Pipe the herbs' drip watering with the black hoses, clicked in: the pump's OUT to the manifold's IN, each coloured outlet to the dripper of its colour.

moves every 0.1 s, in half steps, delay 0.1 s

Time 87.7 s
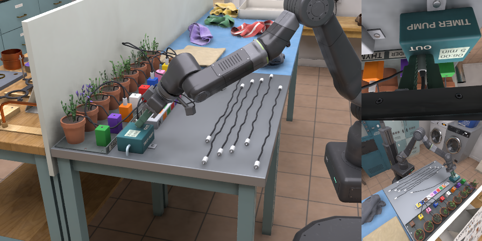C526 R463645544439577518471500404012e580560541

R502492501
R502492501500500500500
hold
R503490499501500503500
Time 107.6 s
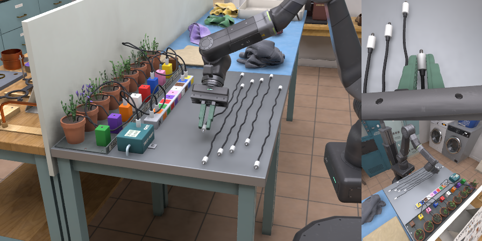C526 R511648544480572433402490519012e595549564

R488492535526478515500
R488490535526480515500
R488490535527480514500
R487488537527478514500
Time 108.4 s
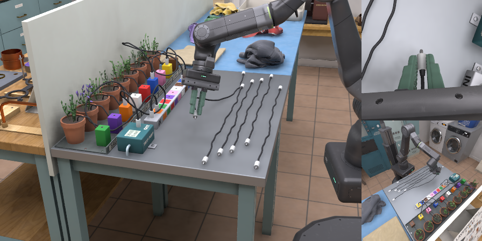C526 R504645560480590460407470478012e597548563

R487488537527478514500
R486488539526480515500
R487488537526480515500
R487488537527478514500
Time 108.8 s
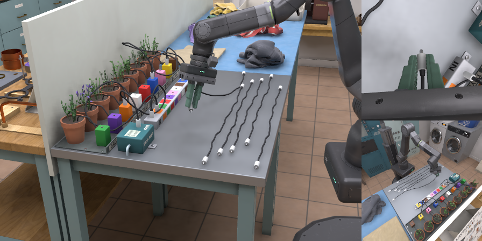C526 R501642569475594475416466458012e598548562

R485488536529478515500
R484486538529480515500
R485486536527480514500
R485486536527478514500
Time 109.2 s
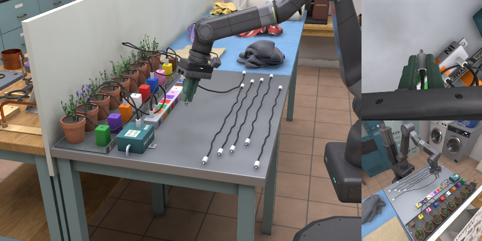C526 R497640577468594490428469438012e599547562

R483488535526478515500
R480492532526480515500
R477496530529480515500
R475500526529478515500
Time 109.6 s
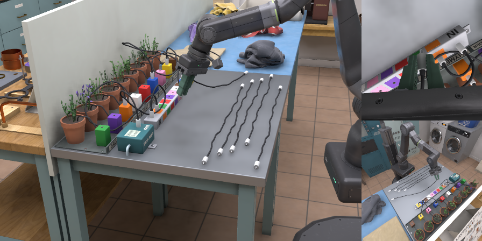C526 R493638584459591503442476422012e599547561

R473504522526478515500
R468508519526480515500
R465512515527480514500
R464514514527480514500
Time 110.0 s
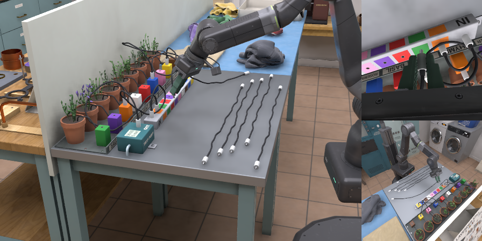C526 R486639589448584513458488410012e596549561

R464516514524480514500
R469520510516486511500
R477524509510494507500
R488516504
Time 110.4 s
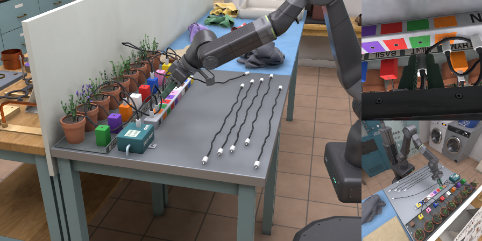C526 R478644591439577518470499405012e590552562

hold
R503496499500498500500
hold
R502498501500500500500
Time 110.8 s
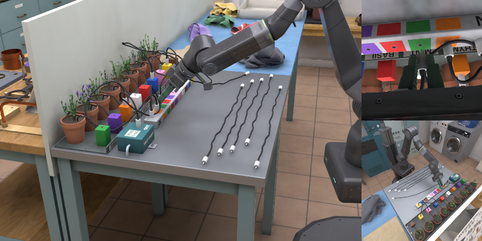C526 R477645592438577519471500404012e589552562

hold
hold
R503504499
R503510499
R500514500
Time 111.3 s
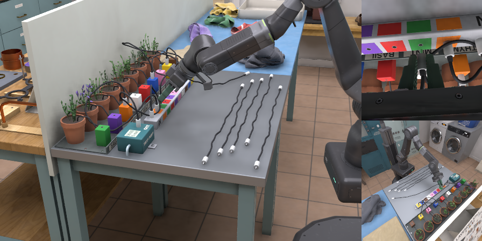C526 R478646592439577519471500404012e589552562

R500516500499502497500
R503522499498502496500
R506530499499500494500
R504542498498500492500
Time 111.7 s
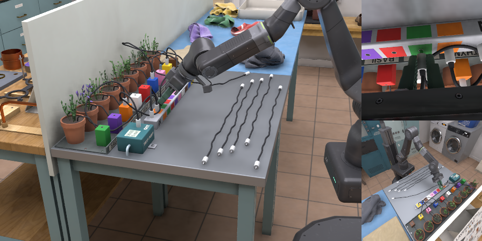C526 R477649592439577519470500405012e587553562

R504550498497500491500
R504552498
hold
R503530499497500493500
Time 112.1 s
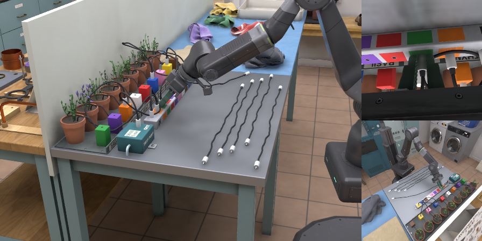C526 R477650592438576519471500404012e586554562

R503514499499500494500
R503504499499500497500
R501494498500500500500
R501492498
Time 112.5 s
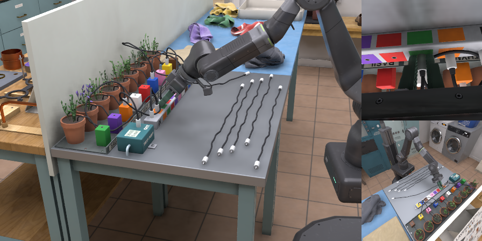C526 R477650592439577519471500404012e587554562

hold
hold
R501492498499500502511
hold
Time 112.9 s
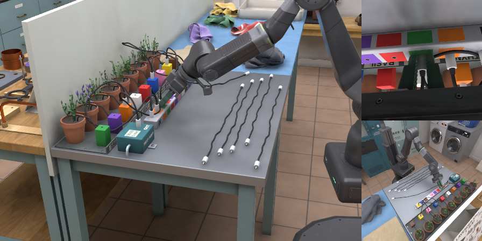C526 R477650592439577519471500404012e587554562

hold
R501492498501500503500
hold
hold
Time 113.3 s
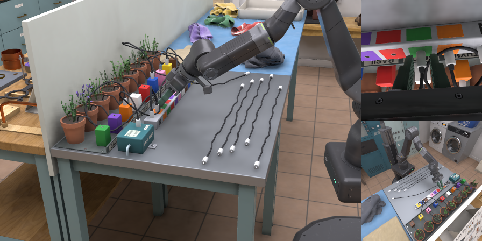C526 R477649592438576519471500404023e588553562

R517484497499500497500
R544450492501498496500
R561426493502494489500
R563424500505490479500
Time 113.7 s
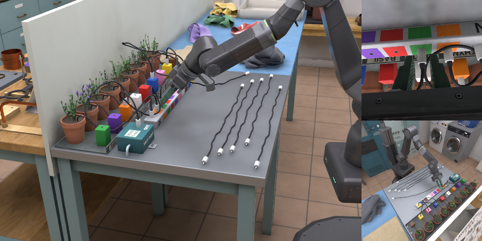C526 R483642591440578519472501404023e597548561

R559434509506486470497
R558438518507484466500
R557450527505484465500
R555464540505484465500
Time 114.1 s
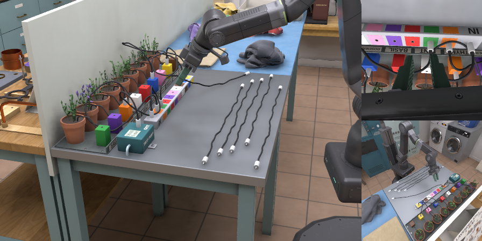C526 R496628593456588517483511402020e606544562

R552482558508484464500
R549498570508484464500
R549506577507484466500
R548510582507486466500
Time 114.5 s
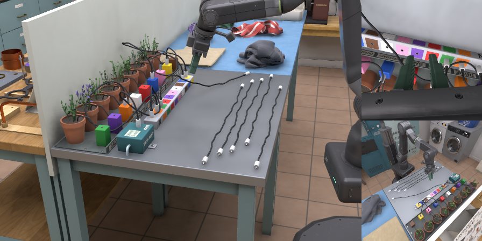C526 R507625606478596517499518402020e603545567

R547512583507486466500
R546512582507484466500
R547510583507484466500
R547510583508484467500
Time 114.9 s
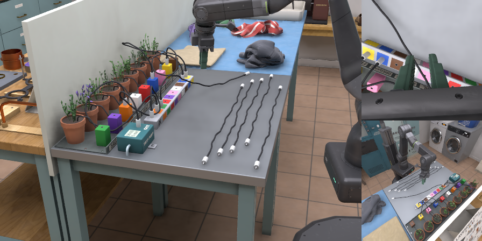C526 R516628624501598520516520403020e596550574

R547510583508484467500
R546508582508486467500
R546508582508486467500
R547510580505484467500
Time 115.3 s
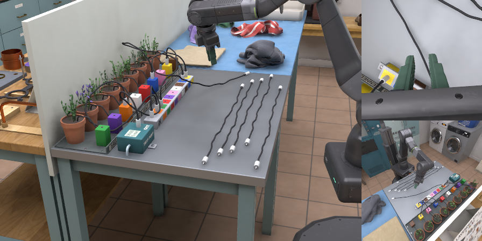C526 R526630643522594527532519407020e589555582

R549514577505484467500
R550520573508484467500
R552526565508484467500
R555534557508484467500
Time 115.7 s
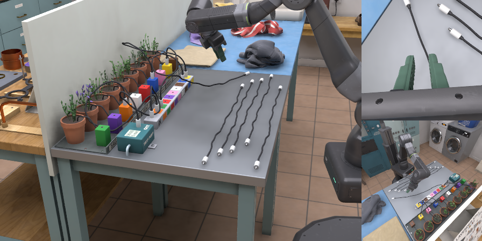C526 R537634660541584535547513413020e584561589

R559542552508484467500
R558548547508484467500
R555548543506486470500
R551544539504488476500
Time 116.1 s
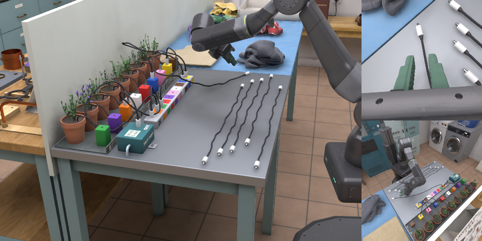C526 R549644671556570544559504420020e582565595

R540532527503492485500
R518514510
hold
hold
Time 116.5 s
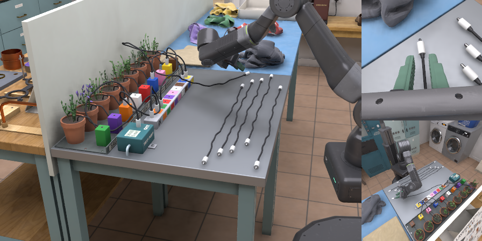C526 R555650676560564548563500422020e581567598

hold
hold
hold
R502498497
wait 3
R523514516502492501500
R543530532502484501500
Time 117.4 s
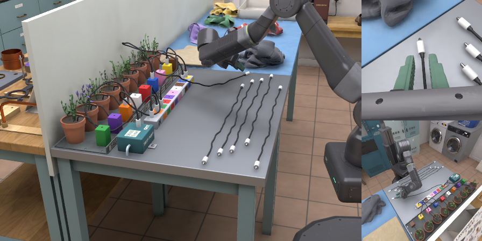C526 R556651678558564550565500424020e582566598

R542532531500488500500
R525528520
R512520508500498500500
R506510502
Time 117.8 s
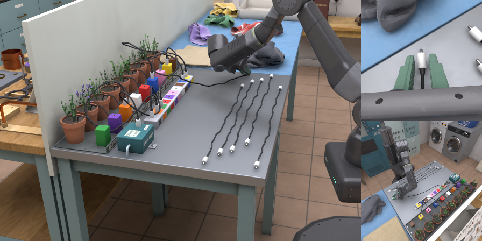C526 R563658683555564553569500428020e584567602

hold
hold
R501500498500500500480
hold
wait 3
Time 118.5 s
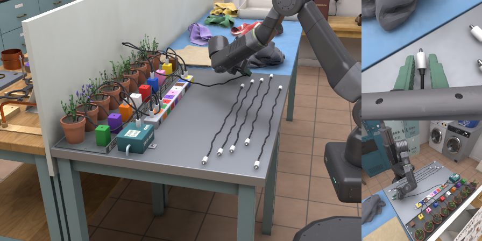C526 R563658683555564553569500428014e584567602

hold
hold
hold
R495462489499504509500
R484428474496510517500
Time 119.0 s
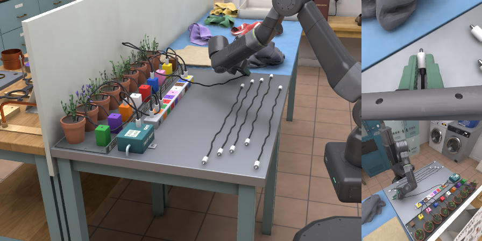C526 R563657683555565553569500428011e585565600

R467428446494512523500
R450452424494512523500
R441460413496512524500
R441460413495512525500
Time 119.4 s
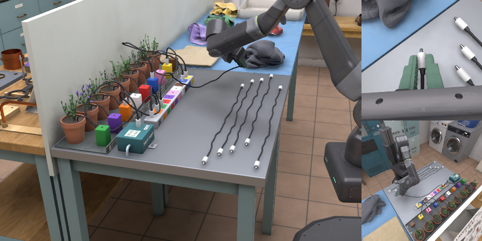C526 R554644670548575546562508422011e589558590

R442462412493512524500
R441462413493512524500
R441464413493512524500
R441464413493514524500
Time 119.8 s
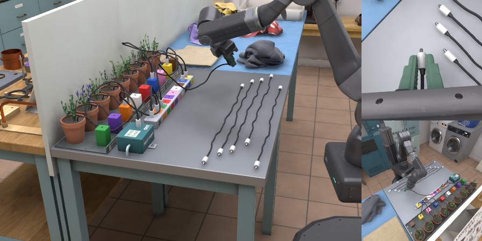C526 R541636651537584539553516416011e591554581

R439466412495514525500
R440470410494512523500
R439474412494510523500
R439476412493512524500
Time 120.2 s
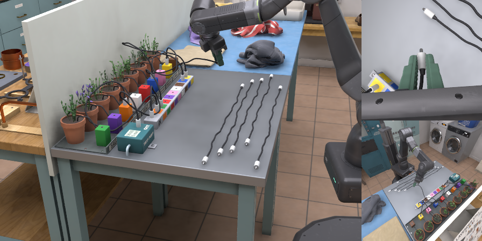C526 R527629632525591532541520411012e592552573

R437478411495512525500
R437480411495512525500
R437484411493512524500
R437484411493512524500
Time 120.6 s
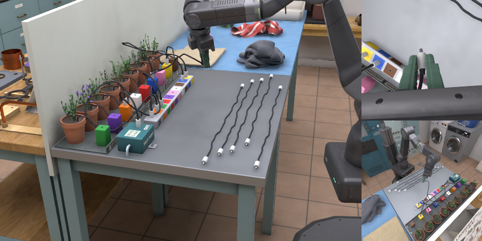C526 R513625613510596527529523407012e593551567

R436488410493512524500
R436490410494510523500
R436494410496510524500
R437494408495512525500
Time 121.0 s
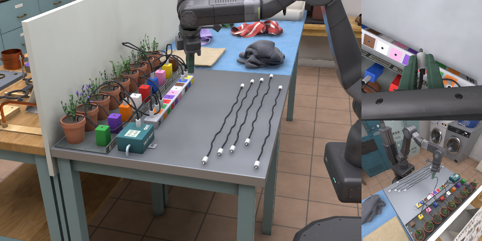C526 R499623593495597522516523404012e590552560

R437492408493512524500
R436492410493512524500
R435494411493510524500
R435492411495510525500
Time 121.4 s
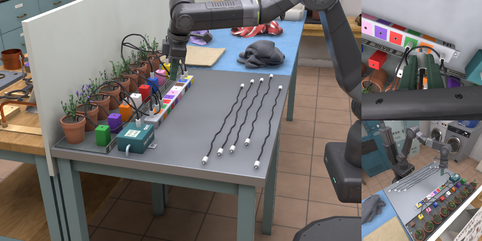C526 R484621573480596519503520402012e587554553

R436492410496512524500
R437492411494512523500
R435492411493510524500
R436492413495510525500
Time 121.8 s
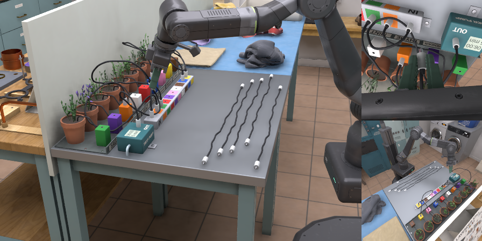C526 R470620553465592518491516402012e582559545

R436496420495512525500
R435504431493512524500
R431522455493512524500
R429540480495510525500
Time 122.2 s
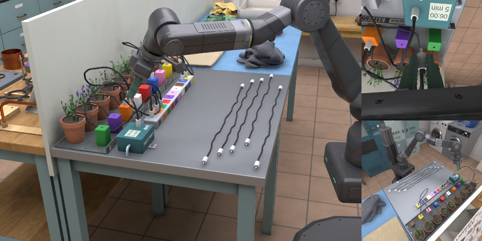C526 R455621537451585518480509402012e574566537

R427556503496510524500
R432562519494510523500
R445558520496508517500
R464544517499504509500
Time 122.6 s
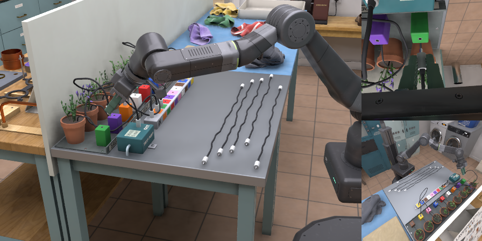C526 R439635537438576519471501404012e565576536

R483522510
hold
hold
hold
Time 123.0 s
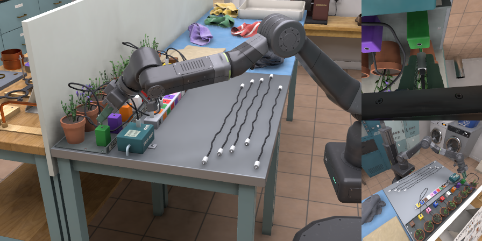C526 R436638538437575520470501404012e563578536

hold
R502498504
R503498507
hold
hold
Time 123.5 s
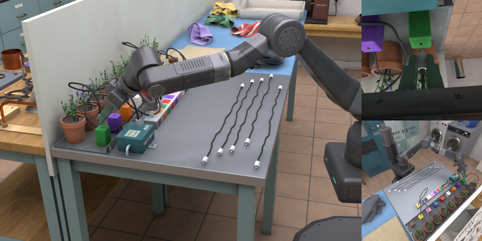C526 R436638539437575520470501404012e563578537

hold
R501504498499500502500
R501510498
R503514499
R503516499498500499500
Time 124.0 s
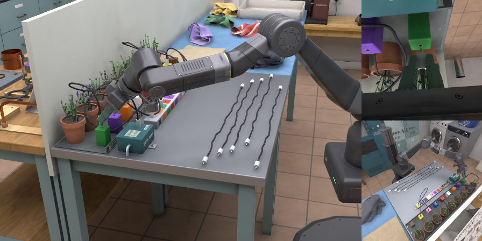C526 R436639539437575519470500404012e563578536

R502520501498500496500
R502532501497500493500
R502546501498500492500
R500552500498500492500
